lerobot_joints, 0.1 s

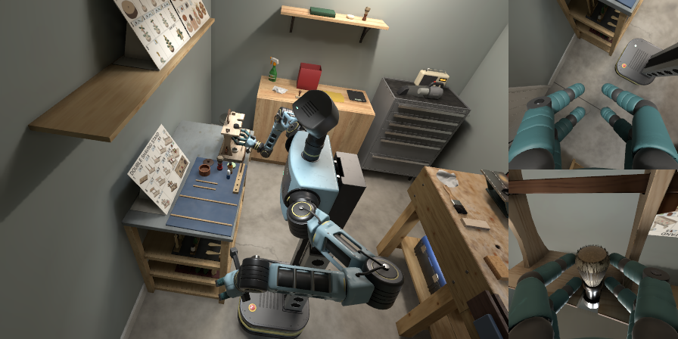R joints 44 77 -122 74 113 89 -88, 393 -615 165, 93 -28 23, 29 96 0, 40, tips 19 -29 130, 19 27 130, -19 24 130, -19 -24 130. L joints 72 135 -67 133 -58 75 -155, 263 419 343, 24 -26 -93, -87 -48 -9, 21, tips 19 18 131, 19 -19 131, -19 -19 131, -19 18 131. Torso joints 812. Base. Camera 245 780 1155, 0 -74 -67, -99 -10 11
{"right_j1.pos": 43.8, "right_j2.pos": 76.9, "right_j3.pos": -122.5, "right_j4.pos": 73.6, "right_j5.pos": 113.2, "right_j6.pos": 89.5, "right_j7.pos": -88.3, "right_grip.pos": 36, "right_thumb_x.pos": 18.6, "right_thumb_y.pos": -28.8, "right_thumb_z.pos": 130.3, "right_index_x.pos": 18.6, "right_index_y.pos": 27.2, "right_index_z.pos": 130.2, "right_middle_x.pos": -18.6, "right_middle_y.pos": 23.8, "right_middle_z.pos": 130.2, "right_ring_x.pos": -18.6, "right_ring_y.pos": -24.4, "right_ring_z.pos": 130.3, "left_j1.pos": 72.5, "left_j2.pos": 135.5, "left_j3.pos": -66.8, "left_j4.pos": 132.6, "left_j5.pos": -58.0, "left_j6.pos": 75.3, "left_j7.pos": -154.8, "left_grip.pos": 19, "left_thumb_x.pos": 18.6, "left_thumb_y.pos": 18.4, "left_thumb_z.pos": 131.3, "left_index_x.pos": 18.6, "left_index_y.pos": -18.7, "left_index_z.pos": 131.2, "left_middle_x.pos": -18.6, "left_middle_y.pos": -19.0, "left_middle_z.pos": 131.4, "left_ring_x.pos": -18.6, "left_ring_y.pos": 18.4, "left_ring_z.pos": 131.2, "t1.pos": 811.8, "forward.pos": 0.0, "left.pos": 0.0, "turn_left.pos": 0.0}

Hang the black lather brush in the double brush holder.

{"right_j1.pos": 43.8, "right_j2.pos": 76.9, "right_j3.pos": -122.5, "right_j4.pos": 73.6, "right_j5.pos": 113.2, "right_j6.pos": 89.5, "right_j7.pos": -88.3, "right_grip.pos": 43, "right_thumb_x.pos": 18.6, "right_thumb_y.pos": -31.8, "right_thumb_z.pos": 131.3, "right_index_x.pos": 18.6, "right_index_y.pos": 32.2, "right_index_z.pos": 131.2, "right_middle_x.pos": -18.6, "right_middle_y.pos": 31.8, "right_middle_z.pos": 131.2, "right_ring_x.pos": -18.6, "right_ring_y.pos": -32.4, "right_ring_z.pos": 131.3, "left_j1.pos": 72.4, "left_j2.pos": 135.4, "left_j3.pos": -66.8, "left_j4.pos": 132.5, "left_j5.pos": -58.0, "left_j6.pos": 75.4, "left_j7.pos": -154.7, "left_grip.pos": 19, "left_thumb_x.pos": 18.6, "left_thumb_y.pos": 18.8, "left_thumb_z.pos": 131.6, "left_index_x.pos": 18.6, "left_index_y.pos": -18.7, "left_index_z.pos": 131.5, "left_middle_x.pos": -18.6, "left_middle_y.pos": -19.0, "left_middle_z.pos": 131.3, "left_ring_x.pos": -18.6, "left_ring_y.pos": 18.2, "left_ring_z.pos": 131.1, "t1.pos": 811.8, "forward.pos": -0.1, "left.pos": -0.1, "turn_left.pos": 0.0}
